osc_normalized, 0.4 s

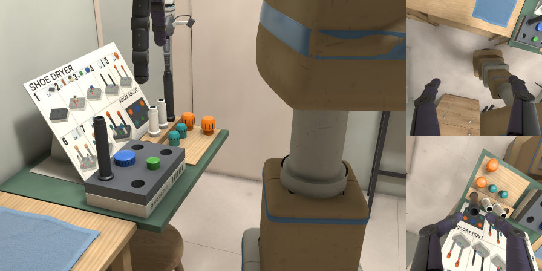R 363 -588 223, 0 0 -100, -13 99 0, 41, tips 0 -29 146, 0 29 146. L 266 221 502, 0 0 -100, 0 -100 0, 126, tips 0 75 146, 0 -74 147. Base. Camera 169 769 666, 5 -89 -45, -100 -6 -1

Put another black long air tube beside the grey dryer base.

[0.002, -0.003, -0.090, 0.000, 0.000, 0.000, 0.34, 0.000, 0.000, 0.000, 0.000, 0.000, 0.000, 0.000, 0.000, 0.000, 0.000, 0.000, 0.000, -1.00, 0.000, 0.000, 0.000, 0.000, 0.000, 0.000, 0.000, 0.000, 0.000]
